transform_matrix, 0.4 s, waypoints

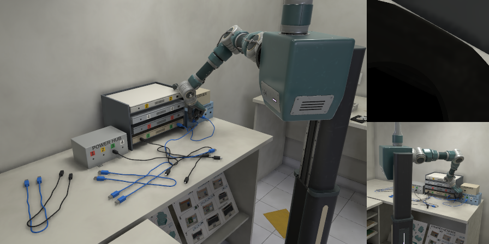R 230 -666 51, 18 -14 -97, -79 -61 -6, 8, tips 11 38 123, 23 60 124, 6 61 125, -10 43 56, -22 42 51. Base. Camera 424 786 639, -9 -92 -38, -99 10 -1
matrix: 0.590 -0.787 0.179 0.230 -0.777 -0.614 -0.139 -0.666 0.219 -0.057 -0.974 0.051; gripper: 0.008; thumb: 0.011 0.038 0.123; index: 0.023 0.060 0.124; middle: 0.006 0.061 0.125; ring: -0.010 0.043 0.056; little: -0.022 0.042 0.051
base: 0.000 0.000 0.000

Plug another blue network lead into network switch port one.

matrix: 0.596 -0.770 0.228 0.251 -0.762 -0.632 -0.141 -0.674 0.252 -0.090 -0.963 0.055; gripper: 0.000; thumb: 0.022 0.082 0.093; index: 0.019 0.036 0.113; middle: 0.005 0.037 0.112
